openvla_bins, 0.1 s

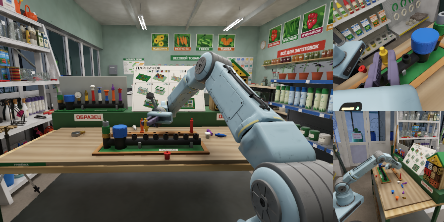R -82 46 681, -47 28 -84, -88 -4 48, 13. Base. Camera 288, 0 -98 -18

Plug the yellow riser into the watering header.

128 129 128 128 127 130 22 128 128 128
